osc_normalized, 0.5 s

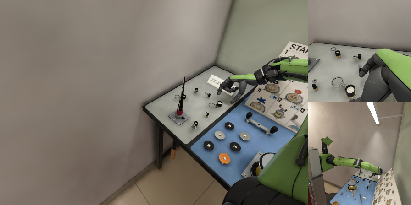R 424 -578 56, -5 53 -85, 100 10 0, 36, tips 15 12 125, 15 81 125, 6 44 74, -10 40 66. Base. Head -27 44. Camera 123 -64 518, 64 -32 -70, -46 -89 -2

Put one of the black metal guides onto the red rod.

[0.009, 0.074, -0.125, 0.005, -0.004, -0.020, 0.43, 0.002, 0.037, 0.003, 0.000, -0.045, 0.000, 0.000, 0.000, 0.000, 0.000, 0.000, 0.000, 0.000, 0.000, 0.000, 0.000, 0.000]
